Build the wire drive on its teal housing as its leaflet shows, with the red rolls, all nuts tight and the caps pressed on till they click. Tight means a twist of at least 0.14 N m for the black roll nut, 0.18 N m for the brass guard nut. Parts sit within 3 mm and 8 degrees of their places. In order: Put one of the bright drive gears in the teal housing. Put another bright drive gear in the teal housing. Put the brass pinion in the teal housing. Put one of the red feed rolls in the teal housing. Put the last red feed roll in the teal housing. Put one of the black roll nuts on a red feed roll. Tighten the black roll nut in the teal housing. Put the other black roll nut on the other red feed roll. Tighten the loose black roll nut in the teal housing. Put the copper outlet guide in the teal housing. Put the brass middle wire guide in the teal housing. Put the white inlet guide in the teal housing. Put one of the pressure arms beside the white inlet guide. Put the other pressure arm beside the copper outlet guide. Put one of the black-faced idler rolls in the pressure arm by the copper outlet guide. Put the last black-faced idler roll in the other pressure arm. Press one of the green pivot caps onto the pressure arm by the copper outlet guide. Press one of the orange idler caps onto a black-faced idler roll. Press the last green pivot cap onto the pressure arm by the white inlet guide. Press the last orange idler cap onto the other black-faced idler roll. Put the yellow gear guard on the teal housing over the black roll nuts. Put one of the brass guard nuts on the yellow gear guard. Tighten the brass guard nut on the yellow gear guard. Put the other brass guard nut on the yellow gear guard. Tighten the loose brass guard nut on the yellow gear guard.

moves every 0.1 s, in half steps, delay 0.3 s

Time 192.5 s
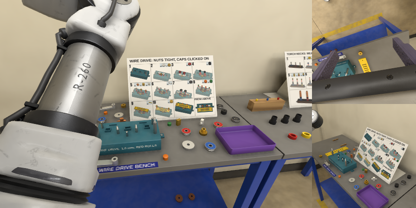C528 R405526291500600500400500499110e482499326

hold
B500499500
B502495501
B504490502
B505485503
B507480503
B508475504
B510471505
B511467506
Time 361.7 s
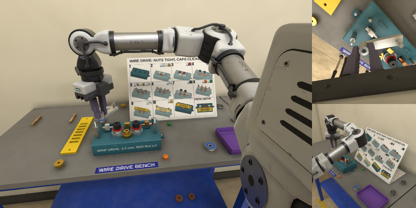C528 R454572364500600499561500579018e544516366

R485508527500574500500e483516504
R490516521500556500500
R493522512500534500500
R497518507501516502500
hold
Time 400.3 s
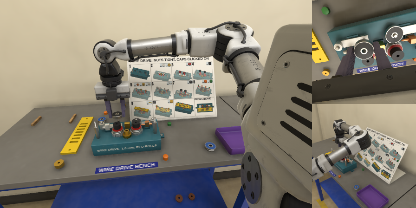C528 R466581374500600500599500511037e555516366

R500514500
hold
R500502500
hold
hold
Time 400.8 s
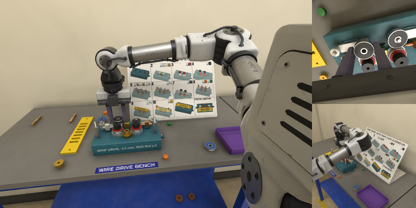C528 R466586374500600500599500511037e555518367

R500508500
R500516500
R502520499
R502516499
R500510500
hold
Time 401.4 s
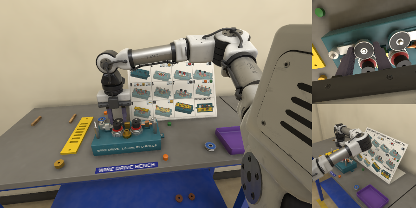C528 R466589374500600500599500511037e555519367

hold
R500504500500500500515
R500504500500500500508
hold
hold
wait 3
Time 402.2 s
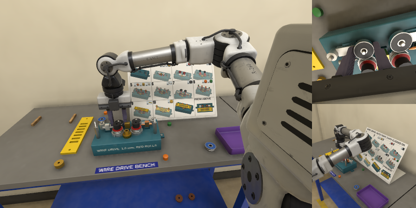C528 R466590374500600500599500511047e555520367

hold
R501480502502498499500
R504460502502492499485
R516450506500472500500
R531458510500450500500
R542476515500434500500
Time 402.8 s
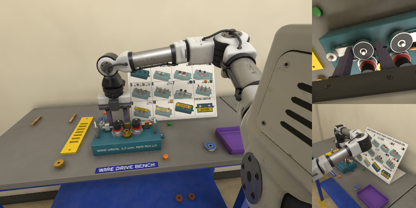C528 R466587374500600500599500512045e555518366

R546494517499426498500
R546504517499422498500
R546506517499422498500
R546504517500422500500
R547504516500422500500
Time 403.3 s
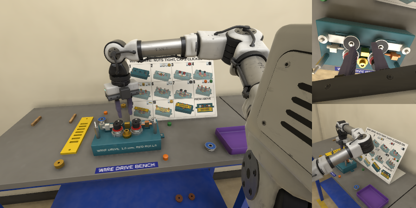C528 R475580377500600500581500559030e565520365

R547504516499422498500
R546504517499422498500
R546504517499422498500
R547504516500424500500
R547504516500424500500
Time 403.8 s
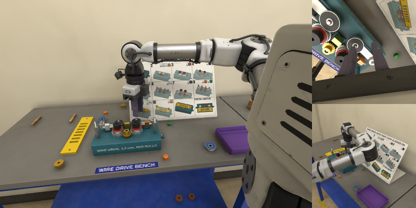C528 R487582381500600500524500597030e576525364

R546504517500422500500
R546504517499422498500
R546504517499422498500
R547504516499422498500
R546504517500422500500
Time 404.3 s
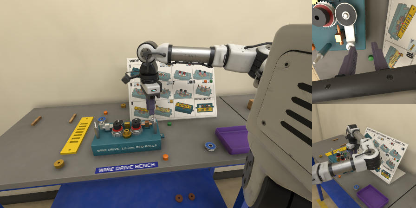C528 R499582386499600500457500590030e586530360

R546502517500422500500
R546506517500424500500
R543524517499430498500e527532487
R538542513499438498500
R523550509500460500500
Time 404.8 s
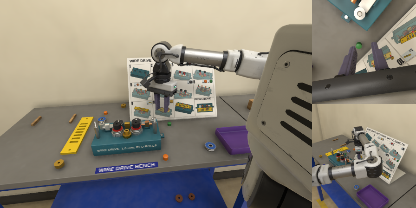C528 R511583390500600500409500542030e594535356

R509544503502484499500
R502528499502496499500
R500512500
hold
hold
